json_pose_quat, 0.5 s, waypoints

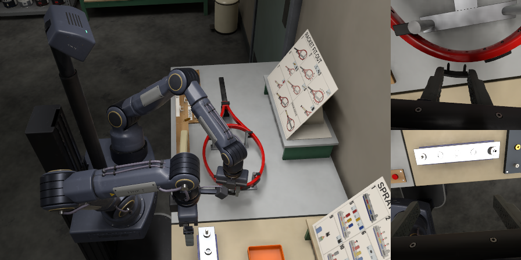R 307 -388 345, 0 0 -100, 0 -100 0, 110. L 467 -118 78, 0 0 -100, 97 -25 0, 35. Base. Camera 322 -901 1231, 2 70 -72, 100 -5 -3
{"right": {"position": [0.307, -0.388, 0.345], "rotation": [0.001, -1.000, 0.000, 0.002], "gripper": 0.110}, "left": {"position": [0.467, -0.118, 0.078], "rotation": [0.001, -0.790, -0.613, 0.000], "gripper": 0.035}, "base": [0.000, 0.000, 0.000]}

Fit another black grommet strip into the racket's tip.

{"right": {"rotation": [0.000, -1.000, 0.000, 0.002]}, "left": {"position": [0.469, -0.110, 0.078], "rotation": [-0.002, -0.787, -0.616, 0.002], "gripper": 0.001}}
